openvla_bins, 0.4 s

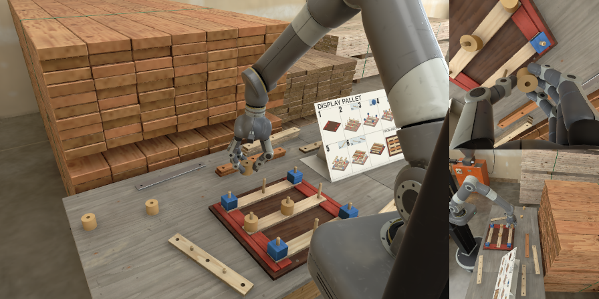R 77 45 1057, -7 87 50, -98 -16 14, 34, tips 0 -25 175, 30 15 175, 0 32 180, -30 16 176. Base. Camera 701, 0 -88 -48

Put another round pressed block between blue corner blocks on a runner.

172 137 144 128 131 131 31 128 128 128 128 128 128 128 128 128 128 128 128 128 128 128
